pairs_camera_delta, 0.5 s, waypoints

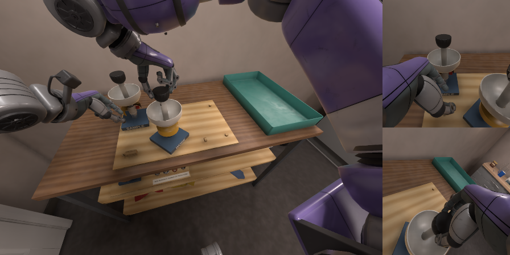R -92 -110 384, 0 69 73, 78 -45 43, 43, tips 15 17 124, 24 75 125, 6 75 125, -10 42 57. L -222 -38 399, 46 39 80, 49 64 -59, 16, tips 15 -25 124, 15 -69 126, 7 -44 74, -10 -40 66. Base. Head -24 47. Camera 448, 0 -68 -73

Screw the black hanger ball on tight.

R: position x=+1 y=+0 z=-1 rotation rx=+0.6 ry=-10.1 rz=-11.5 grip=+8 thumb thumb_x=+0 thumb_y=-5 thumb_z=+0 index index_x=+0 index_y=+5 index_z=+0 middle middle_x=+0 middle_y=+4 middle_z=+0 ring ring_x=+0 ring_y=+0 ring_z=+1 | L: position x=+0 y=+0 z=+0 grip=+1 thumb thumb_x=+0 thumb_y=+0 thumb_z=+0 index index_x=+1 index_y=+0 index_z=+0 middle middle_x=+0 middle_y=+0 middle_z=-1 ring ring_x=+0 ring_y=+0 ring_z=+0 | base forward=+0 left=+0 turn_left=+0.0 | head pan=+0.7 tilt=-0.3
